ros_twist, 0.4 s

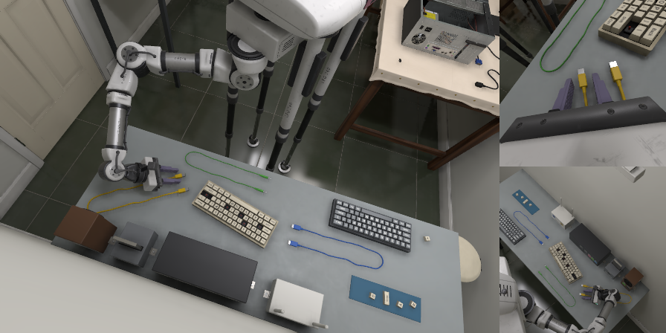R 609 13 15, -68 40 -61, 51 86 0, 36. Base. Camera 796 427 945, -39 -23 -89, -66 74 10

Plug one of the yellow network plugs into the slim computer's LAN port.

twist: {linear: {x: 0.000, y: 0.000, z: 0.000}, angular: {x: 0.00, y: 0.00, z: 0.00}}
gripper: {position: 0.000}
cmd_vel: {linear: {x: 0.000, y: 0.000}, angular: {z: 0.000}}
